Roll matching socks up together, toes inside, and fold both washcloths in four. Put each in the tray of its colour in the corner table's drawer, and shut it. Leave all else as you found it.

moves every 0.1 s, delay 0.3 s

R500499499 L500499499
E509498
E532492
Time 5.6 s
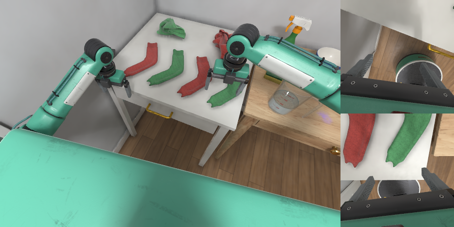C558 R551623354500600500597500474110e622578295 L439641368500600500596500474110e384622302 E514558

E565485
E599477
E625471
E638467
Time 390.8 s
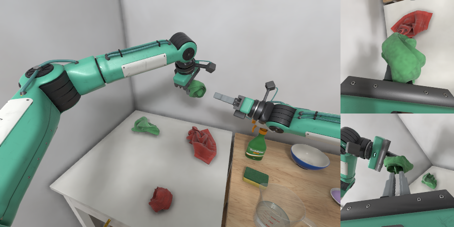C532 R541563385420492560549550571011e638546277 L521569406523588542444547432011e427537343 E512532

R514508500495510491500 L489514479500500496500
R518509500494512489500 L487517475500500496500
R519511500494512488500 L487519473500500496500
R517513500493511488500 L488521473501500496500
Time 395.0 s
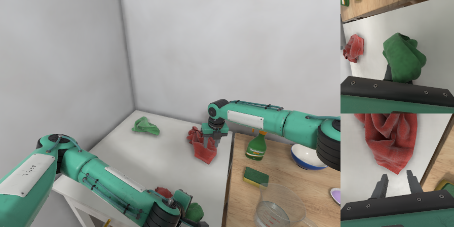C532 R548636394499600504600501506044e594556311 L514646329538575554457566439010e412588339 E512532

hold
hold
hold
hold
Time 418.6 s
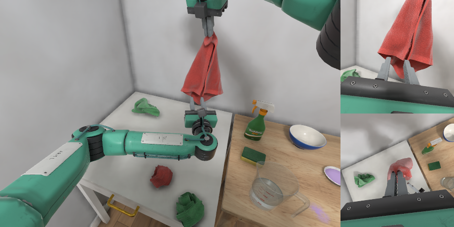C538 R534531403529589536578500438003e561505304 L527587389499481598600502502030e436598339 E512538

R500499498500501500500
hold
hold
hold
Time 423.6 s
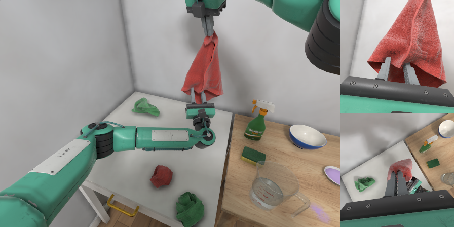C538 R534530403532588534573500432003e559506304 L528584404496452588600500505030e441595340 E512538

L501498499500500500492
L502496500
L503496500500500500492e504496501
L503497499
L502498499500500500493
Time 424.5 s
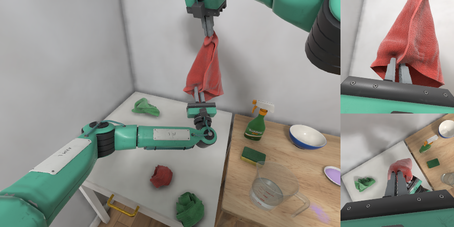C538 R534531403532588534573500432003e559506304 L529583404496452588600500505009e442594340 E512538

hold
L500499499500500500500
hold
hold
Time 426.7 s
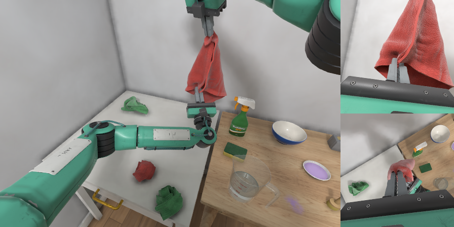C538 R534530403531588535573501432003e556506305 L528583404496452587600501505003e440594341 E512538

hold
hold
hold
hold
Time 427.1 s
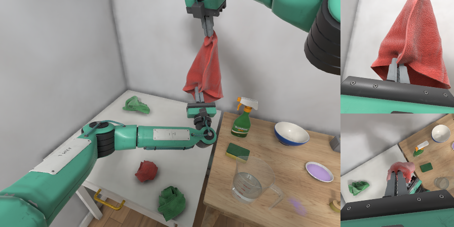C538 R534531403532588534573500432003e559506304 L529583404496452588600500505003e442594340 E512538

hold
hold
hold
hold
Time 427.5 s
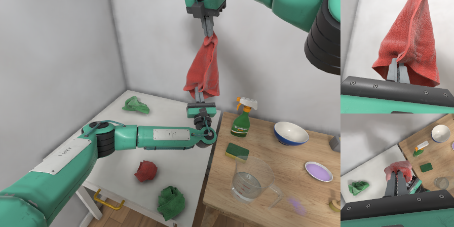C538 R534531403532588534573500432003e559506304 L529583404496452588600500505003e442594340 E512538

R500500496500499500500 L497499499498500501500
R500500495499498500500 L494500499496501503500
R501500493499496500500 L491500498494502505500
R501501492499495499500 L487501498492503507500
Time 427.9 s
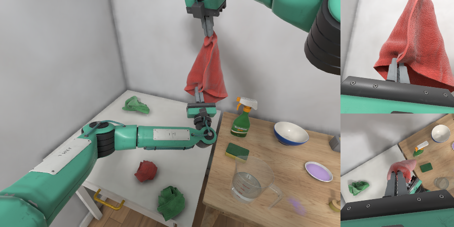C538 R534531403532588534573500432003e558506304 L529583404496452588600500505003e442594340 E512538

R501502490498493499500 L484502499490503509500
R500503489497492499500 L481502499488503510500
R501504488497492499500 L481502499487504511500e466484501
R501504488497492499500 L481501498487505512500
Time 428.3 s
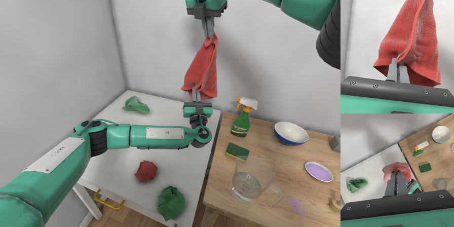C538 R534531401531589535577498436003e563505303 L525584404501460591600507502003e434593341 E512538

R500504488497492499500 L481501498488505512500
R500505488497492499500 L482501498488505512500
R500505489498492499500 L483501498488505512500
R501505489498492500500 L483500498489506512500
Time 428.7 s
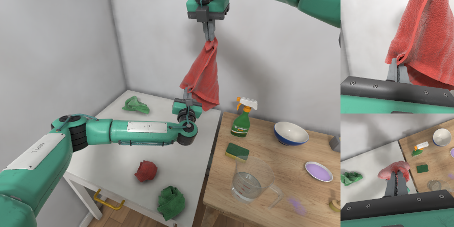C538 R534533397528590535584495445003e569503301 L517585404512478597597523494003e420587341 E512538

R501506489497492500500 L483500497489507512500e472476495
R501506490497492499500 L483499497489507512500
R499506490498493499500 L484499497490507512500
R499507489498493499500e508500498 L484498497491508512500
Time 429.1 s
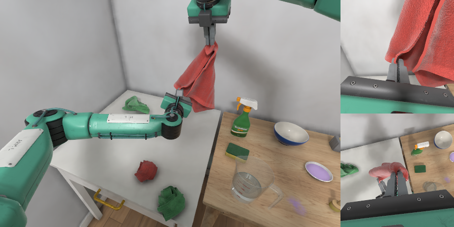C538 R534536393525590535589492456003e576502300 L510586404521497598591537481003e407580340 E512538

R500507489497492499500 L484498496491509512500
R500507489497492499500 L484497496491510513500
R499507490498493499500 L485497496492510513500
R499507491498493499500 L486497496493510511500
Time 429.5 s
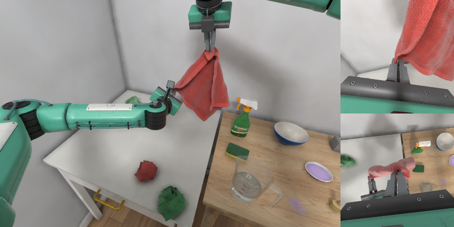C538 R534539389523591534593489466003e580502299 L503586403531515594580549466003e395570337 E512538

R500504493 L491498497495506507500
R501501496
hold
hold
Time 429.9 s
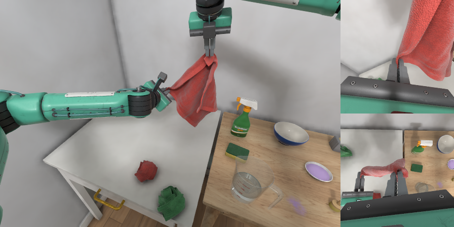C538 R533543386521592533596487477003e584503298 L496585402540532586565557449003e385560332 E512538

hold
hold
hold
R499503495499496500500 L494497497498506505500
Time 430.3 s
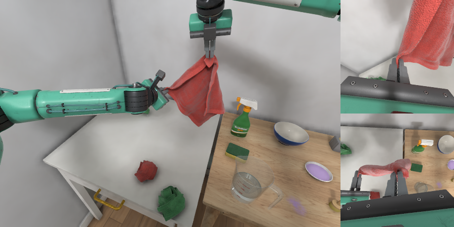C538 R533543385520592532597486478003e584503298 L495585402540535585562557447003e384558331 E512538

R498507492498492500500 L487496496495511511500
R497509489498491499500 L483494495494512513500
R497510488498492499500 L485493494495512512500e488472488
R497511489497492499500 L484493495495512512500
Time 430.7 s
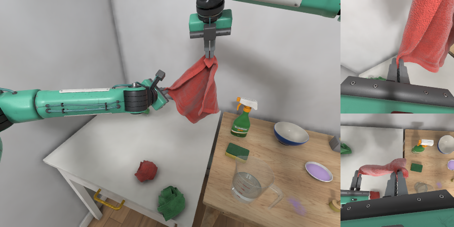C538 R533544385520593532597486480003e585503298 L494585401542536583559558445003e382557331 E512538

R497511490497491499500 L484492495496512512500
R496512490497491499500e504504501 L484492494496513512500
R495513489497491499500 L484492494496513512500
R494513488497491499500 L484491494496513512500
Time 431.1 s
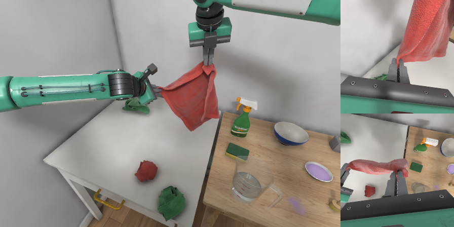C538 R531548381517593531599485493003e589505298 L487582400548550572537563432003e376546325 E512538

R494514488497491499500 L484490493497513512500
R494515489497490499500 L484490493497513512500
R493515489497490499500 L484490493497513512500
R491516488497490499500 L484489492497513512500
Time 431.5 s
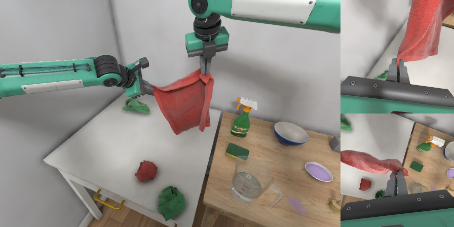C538 R528554377514595529598483507003e591506299 L480579398551562560513563424003e372538320 E512538

R490517488497490499500 L485487492497512512500
R490516489497490499500 L487488492497511511500
R492513491497492499500e497506504 L489490493497509509500
R494510493498494500500e497503503 L492492495498507507500e503494500
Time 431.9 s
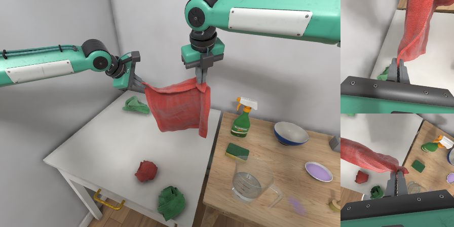C538 R525561373512596527596482522003e592510300 L473575396549573548488560421003e369535316 E512538

R496506494499496500500 L494494496499505505500e503494501
hold
R501500498500499500500 L500498498499501501500
hold
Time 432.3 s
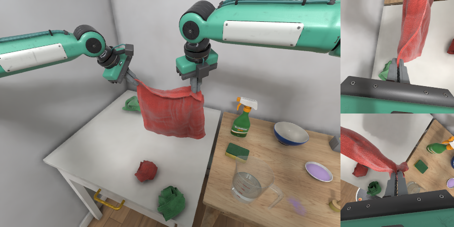C538 R521567369510597524592482534003e592512301 L467571393545581538470554422003e369533316 E512538

hold
hold
hold
hold
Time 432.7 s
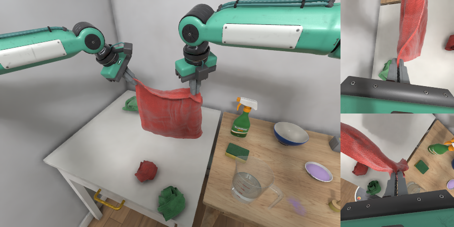C538 R521569369510597524592482536003e592512301 L467571393544582536466553422003e370532316 E512538

E507505
E518514
E523518
hold
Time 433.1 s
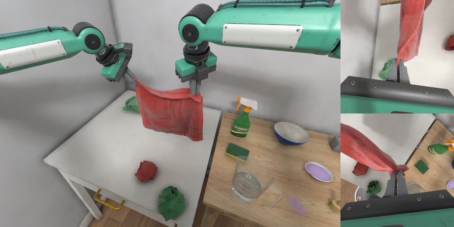C538 R521569369510597524592482536003e592512301 L467571393544582536466553422003e370532316 E512538

hold
hold
hold
hold
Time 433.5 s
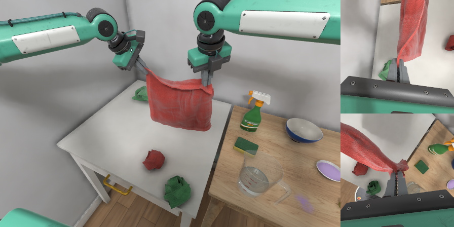C541 R531567367511597523594482529003e597511295 L479570396547582533461553425003e376531326 E516541

hold
hold
hold
hold
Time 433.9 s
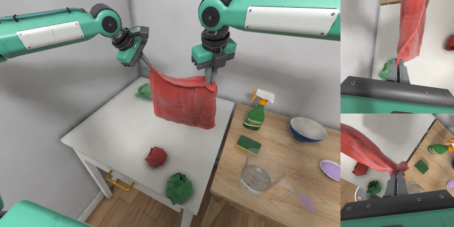C542 R532567367512597523594482528003e598511294 L481570396547582533460553425003e378531327 E517542

hold
hold
hold
hold
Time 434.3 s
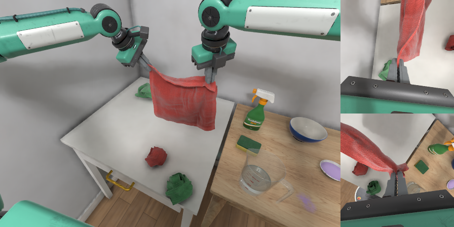C542 R532567367512597523594482528003e598511294 L481570396547582533460553425003e378531327 E517542

hold
hold
hold
hold
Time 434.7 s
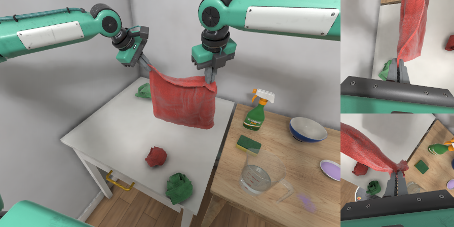C542 R532567367512597523594482528003e598511294 L481570396547582533460553425003e378531327 E517542

hold
hold
hold
hold
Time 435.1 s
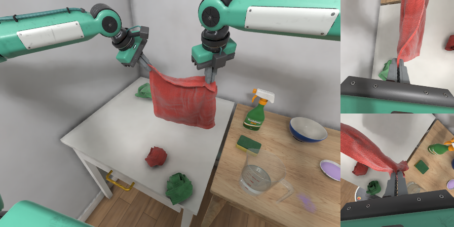C542 R532567367512597523594482528003e598511294 L481570396547582533460553425003e378531327 E517542

hold
hold
hold
hold
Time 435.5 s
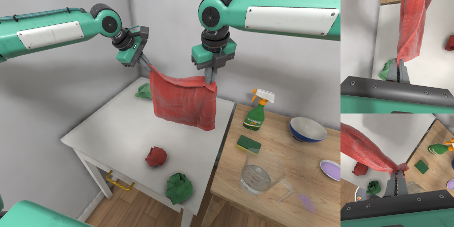C542 R532567367512597523594482528003e598511294 L481570396547582533460553425003e378531327 E517542

hold
hold
hold
hold
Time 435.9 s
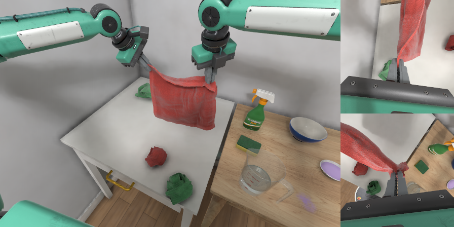C542 R532567367512597523594482528003e598511294 L481570396547582533460553425003e378531327 E517542

hold
R500500496 L499500496
R498502493 L498502494
R497503491 L496504491
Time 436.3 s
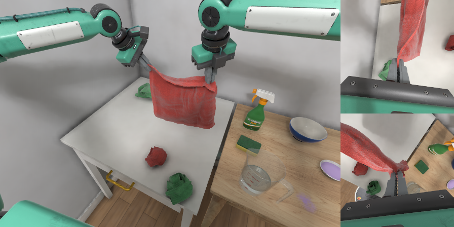C542 R532567367512597523594482528003e598511294 L481570396547582533460553425003e378531327 E517542

R496505489 L494505489
R494507485 L493507486
R493508483 L492508484
R493508482 L491509483
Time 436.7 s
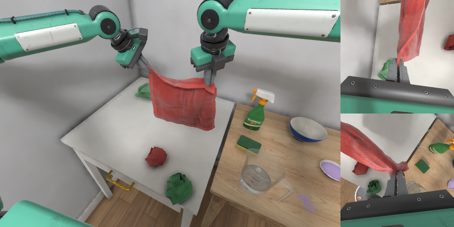C542 R531568365512597523594482528003e598511294 L480571394547582533460553425003e376532326 E517542

R493509482 L491509483
R493509483 L492509484
R494510484 L492510484
R494511484500500499500e497500501 L492511485
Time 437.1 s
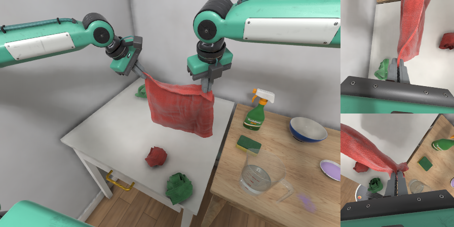C542 R528572359512597523594482528003e599511293 L476574389547582533460553425003e371535322 E517542

R494513485e496500501 L493513486e491505491
R495514488 L495515488
R497517491 L497516491
R500519495 L499518496
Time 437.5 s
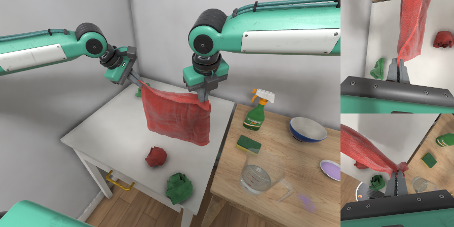C542 R525577353512596523594481528003e599511293 L472579382547582533460553425003e366538318 E517542

R501519499 L501518500
R504516505 L503516505
R507512510 L506513510501499500500
R509509514 L509509513
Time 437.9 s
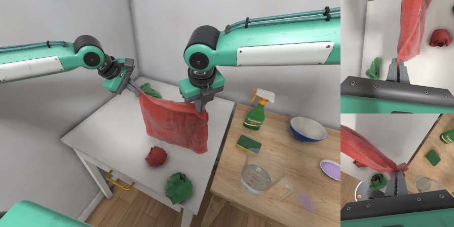C542 R524584349513596523594481527003e599513295 L470586379547582533460553425003e364540316 E517542

R510507516e500507504 L510506515
R510506516e499506504 L509505516
R509505516e499507504 L509505516
R509505515 L509505516
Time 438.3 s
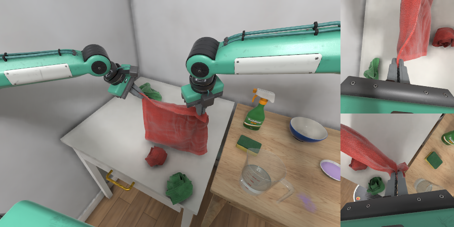C542 R526590353513597523594481527003e599517297 L472592383547582534461553425003e366541319 E517542

R509505515 L509505516
R510506516 L509506515e515497513
R510507516 L509507515
R509508514 L509507515
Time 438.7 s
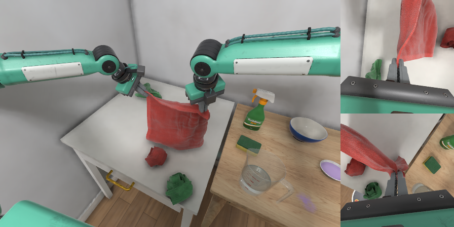C542 R530593361512597523594481528003e599520298 L476596391547582534461553425003e372541325 E517542

R508509514 L509509514
R508510514 L508510514
R508512513e496508505 L508510513
R508512513e496509505 L508511513
